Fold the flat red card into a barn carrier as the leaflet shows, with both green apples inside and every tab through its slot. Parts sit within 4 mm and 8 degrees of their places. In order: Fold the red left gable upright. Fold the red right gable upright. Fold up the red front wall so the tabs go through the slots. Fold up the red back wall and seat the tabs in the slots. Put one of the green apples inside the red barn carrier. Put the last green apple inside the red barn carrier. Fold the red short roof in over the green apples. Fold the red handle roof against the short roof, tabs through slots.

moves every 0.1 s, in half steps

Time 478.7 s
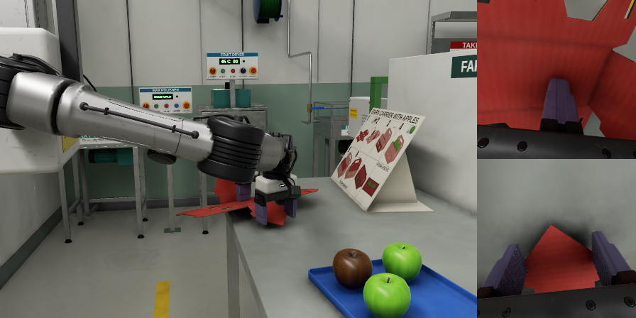C510 R522584502500600507414503450077e497526422 L502584544500600500452500588000e436549591

R502496493482502494500e505480519 L502512499
R501496494484500492500 L500514497
R500494497485500494500 L500514497
R498494501486500496500 L499514498
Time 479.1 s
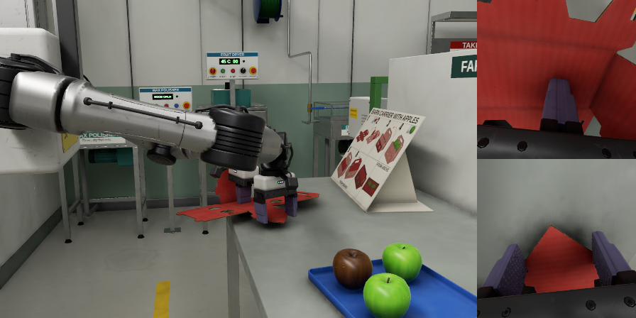C510 R523583501506600492413501451078e498522427 L502585544500600500452500588000e436550591

R498494504488500497500 L499514498
R495494507492500499500 L499514498
R493494508494500499500 L499512498
R495494507497500500500
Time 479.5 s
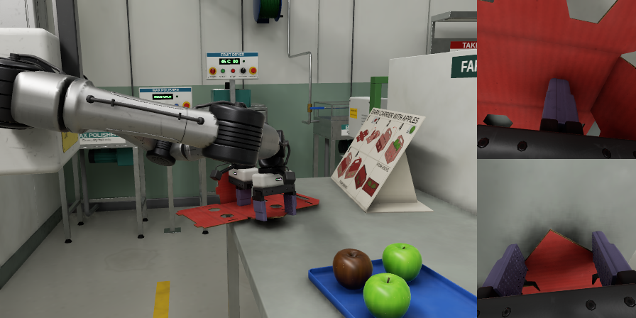C510 R522582501508599485413500451078e498521431 L502587544500600500452500587000e436551591

R496494508498500501500 L500506497
R496494508
hold
hold
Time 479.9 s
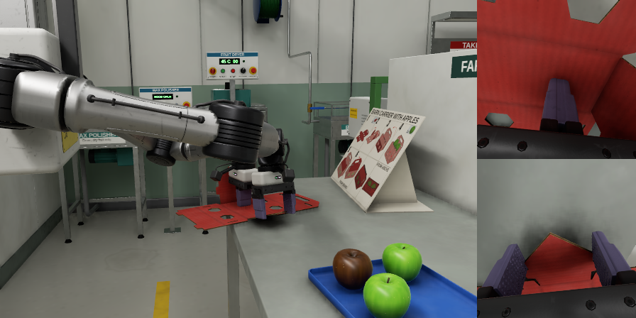C510 R522581502508598484413499451077e498520432 L502587544500600500452500587000e436551590

hold
R497494505
R495490507507500502500
R493484511511500504500
